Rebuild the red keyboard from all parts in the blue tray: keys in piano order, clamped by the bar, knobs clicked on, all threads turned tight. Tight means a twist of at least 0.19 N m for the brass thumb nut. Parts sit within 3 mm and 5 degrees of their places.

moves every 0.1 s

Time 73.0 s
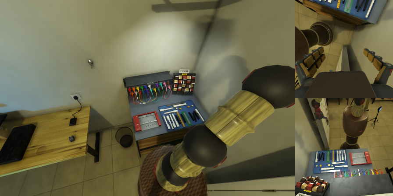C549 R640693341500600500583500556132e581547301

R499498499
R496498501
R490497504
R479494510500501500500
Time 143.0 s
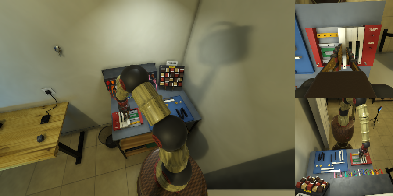C549 R457721382501600500404501473012e493566331

R502504500
R501505500
R501505500500500501500
R501504499
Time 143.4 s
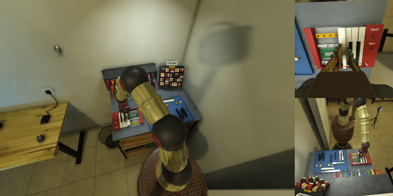C549 R457723382500600500404500473012e492568332

R502504499
R501504500
R501503500
hold
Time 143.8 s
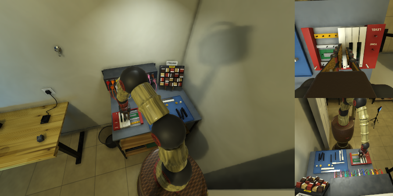C549 R457725382500600500404500473012e492569333

hold
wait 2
R501499500500500500510
R501499500500500500504
hold
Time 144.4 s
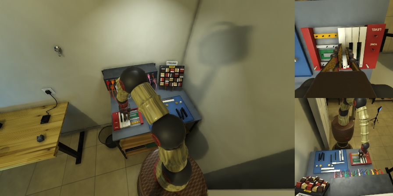C549 R457725383500600500404500473012e492569333

hold
hold
hold
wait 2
R502492500
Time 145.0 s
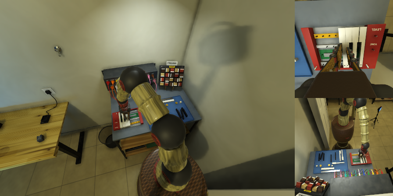C549 R457725383500600500404500473016e492569333

R504486500500501500504
R512479504500507500500
R523478509500515500500
R538480517500525500500
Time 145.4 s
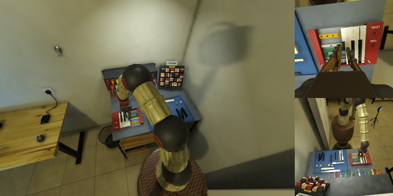C549 R461719384500600500402500483016e496565332

R550484522500533500500
R559489525500538500500
R561492527500540500500
R563496527500540499500
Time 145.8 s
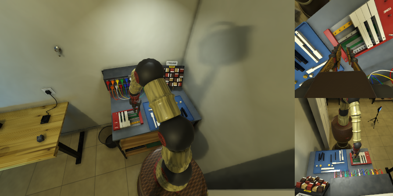C549 R479714392499600500403499524020e508561335

R563498528500540499500
R563500528500541499500
R562502527500541499500
R558505524500538499500
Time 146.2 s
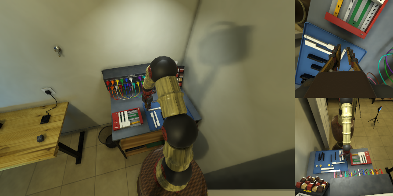C549 R506714405499600500436500577020e521563341

R551508522500533499500
R540512517500527499500
R528514513501520499500
R515514506501512499500
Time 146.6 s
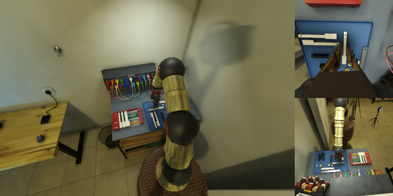C549 R523719412499600499471500596020e529568347

R506511502
R501506499
R500501499
hold
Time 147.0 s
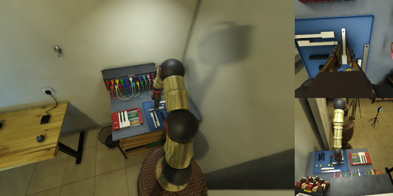C549 R525723413500600500475500597020e530570348

hold
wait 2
R499498498
R498498497
hold
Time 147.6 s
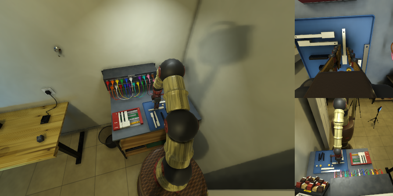C549 R524723413500600500475500597020e529570348

hold
hold
R500503500
R500508501
R500514501
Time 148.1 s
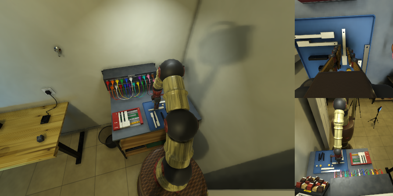C549 R524724413500600500474500597020e529571350

R500516500
R500513499
R500507498500500500488
R500502498
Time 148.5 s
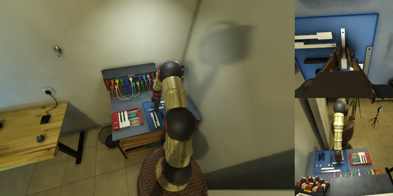C549 R524730413500600500474500597020e529575352

R500500499
R500499499
hold
hold
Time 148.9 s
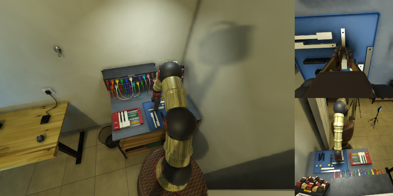C549 R525731413500600500474500597011e529576352

hold
hold
R499498499501500500496
hold
hold
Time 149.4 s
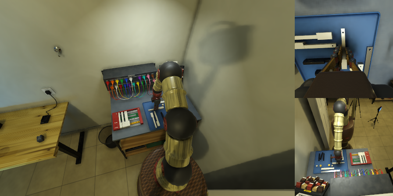C549 R524731413500600500474500597011e529576352

hold
R500493499
R499487498500501500500
R494479496500505500500
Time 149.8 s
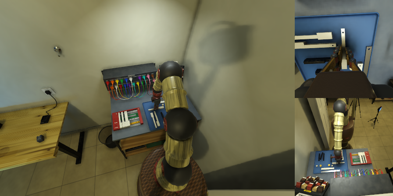C549 R524729413500600501475499597011e529574351

R487475492500512500500
R474473488500522500500
R462476483499531500500
R452481479499538500500
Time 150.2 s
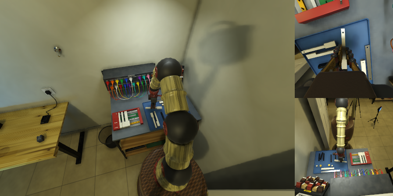C549 R515720410500600501502499600011e524567345

R448484477499541500500
R446488475499542501500
R446489475500542501500
R446493475500542501500
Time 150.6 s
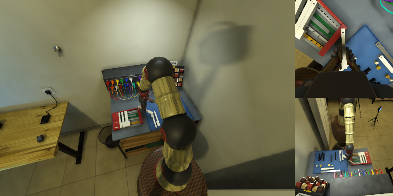C549 R497715402500600500549499587011e514562338

R446494476500541501500
R451500478499538501500
R457503481499533501500
R468510485499526501500
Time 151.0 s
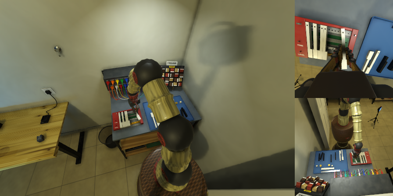C549 R475714393501600501590499544011e504562334

R477513489500520501500
R489513494500511501500
R496509498500505501500
R500505499
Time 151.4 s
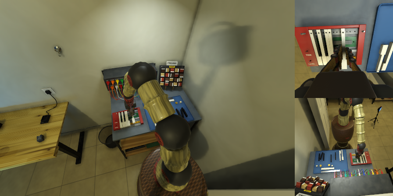C549 R468719390500600500596500527011e500565334

hold
hold
hold
hold
R502499500
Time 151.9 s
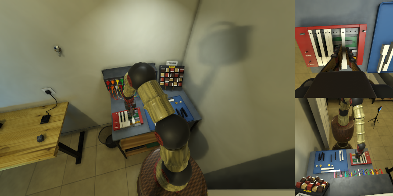C549 R468720389500600500596500527011e499566335

hold
R502498500
R502498500
hold
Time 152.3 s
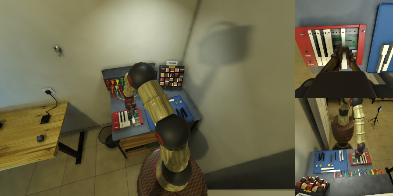C549 R469720390500600500596500527011e499566335

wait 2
R501499499
R501501499
R501503499
R501504499
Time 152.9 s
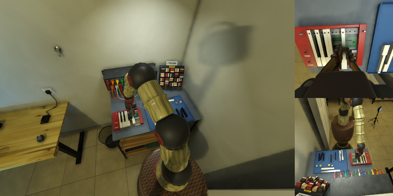C549 R469721390500600500596500527011e499567335

R501504500
R501504500
R501504499
R501505499
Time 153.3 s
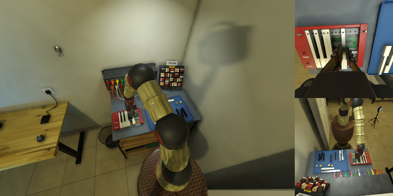C549 R469724389500600500596500527011e499568336

R501504499
R501504499
R501503500
R501504500
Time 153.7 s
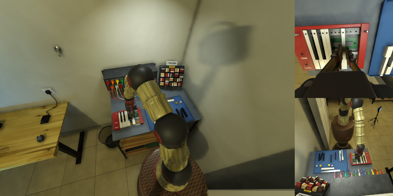C549 R469726389500600500596500527011e498570337

R501503500
hold
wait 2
R501499499500500500510
R501498499500500500504
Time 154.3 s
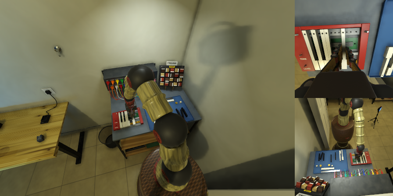C549 R469727390500600501596500527011e498570338

hold
hold
hold
hold
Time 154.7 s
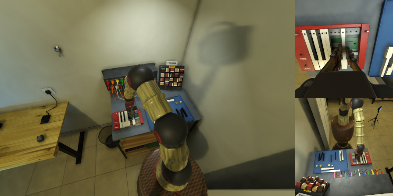C549 R469727389500600500596500527015e498570338

hold
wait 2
R501492500
R503485499500500500505
R511476498
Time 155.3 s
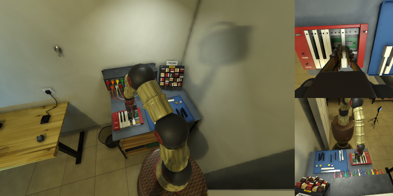C549 R469723389500600501596500527015e499568336

R524474496
R542476495
R557482493
R567488492
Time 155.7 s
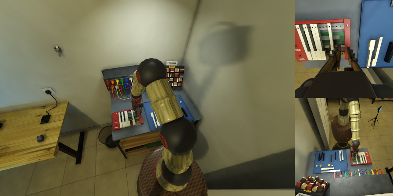C549 R483716388500600501596500527020e508560332

R569493491
R568499491500501499500
R563505491
R551512493
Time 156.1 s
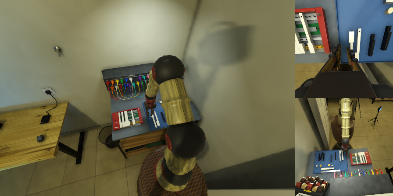C549 R512716384499600501597501526020e522556331

R537517496
R521517497
R509514498
R502507498
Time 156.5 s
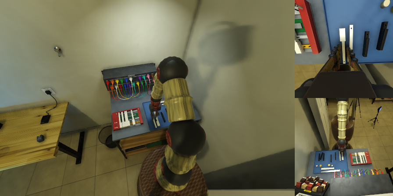C549 R519722383500600500597500526020e526560334

hold
hold
hold
hold
R499498499
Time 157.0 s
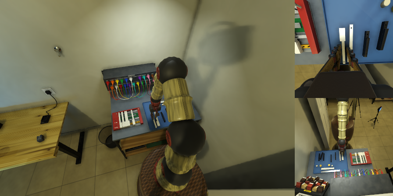C549 R520723383500600500597500526020e526560335

hold
R499498499
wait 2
R500499499
hold
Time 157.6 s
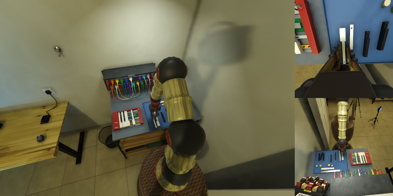C549 R519723383500600500597500526020e526560335

R499503499
R499508499
R499514498
R500516499
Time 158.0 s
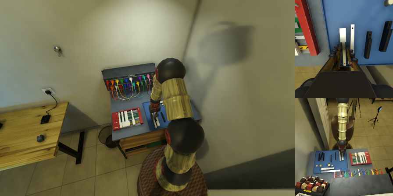C549 R519726384500600500597500526020e526563337

R500514499
R500508499500500500488
R500503498
R500500499
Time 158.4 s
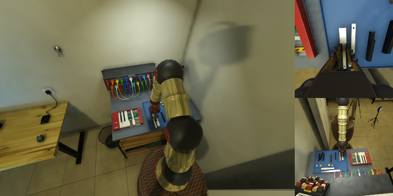C549 R519731383500600500597500526020e525566339

hold
hold
hold
hold
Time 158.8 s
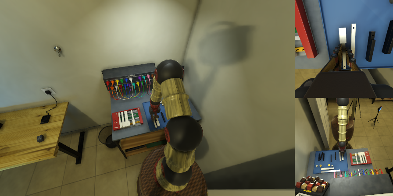C549 R519731383500600500597500526011e525566340

hold
R500498499500500500496
hold
hold
R500493499
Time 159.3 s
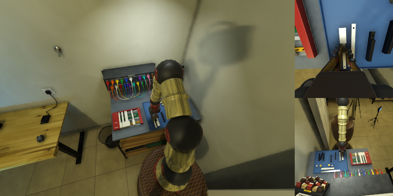C549 R519731383500600500597500526011e525566340

R499487499500498500500
R495479499500489500500
R489476498500477500500
R482477499500466500500
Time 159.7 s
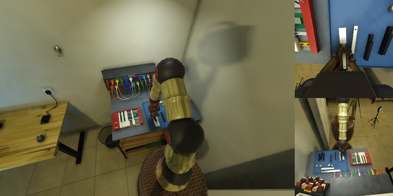C549 R518725383500600500594500535011e525561335

R477482499500460500500
R474486499500457500500
R473488500500456501500
R473490499500456501500
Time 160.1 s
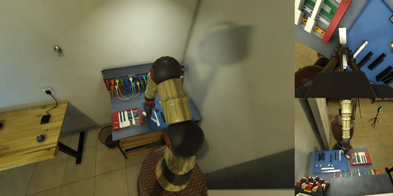C549 R507718384500600500555499583011e520558332

R473492499500456501500
R472493499500457500500
R472493500500457500500
R472493500500456500500
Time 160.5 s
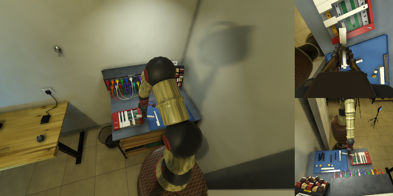C549 R496716384501600500498500600011e514558330

R472494500500456501500
R472494499500456501500
R472495499500457501500
R472496499500457500500
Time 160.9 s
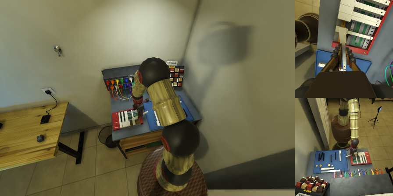C549 R485714384500600500441500581011e509558329

R472497500500456500500
R472498500500456501500
R472499500500456501500
R473501500500457501500
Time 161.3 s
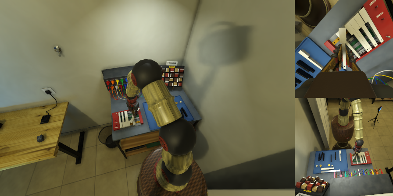C549 R473714384500600500406500533011e503560329

R474504499500457500500
R478508500500462501500
R484512499500469501500
R491512500500481501500
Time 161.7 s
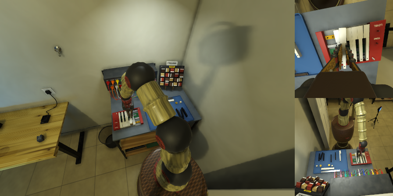C549 R465717384501600500401501485011e498563331

R497509500
R501505500500498501500
hold
hold
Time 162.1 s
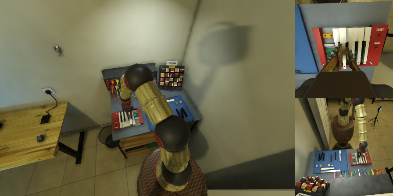C549 R463721384500600500404500473011e496566332

Re495500504
hold
hold
hold
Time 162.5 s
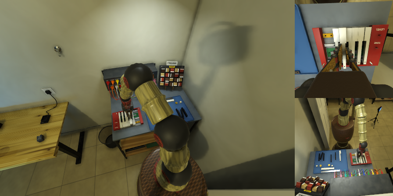C549 R463721384500600500404500473011e496565332

hold
hold
R502498500
hold
R502498500
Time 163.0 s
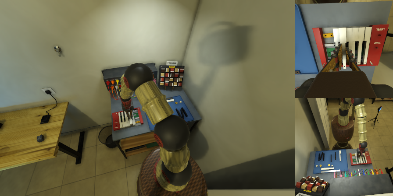C549 R463720384500600500404500473011e496565332

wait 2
R501499499
R501501500
R501503500
R501504500
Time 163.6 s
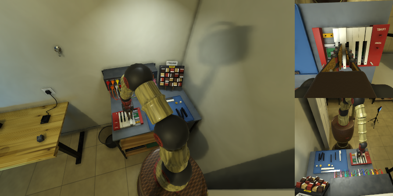C549 R463722384500600500404500473011e496566333

R501503500
R501503500
R501503500
R501504499
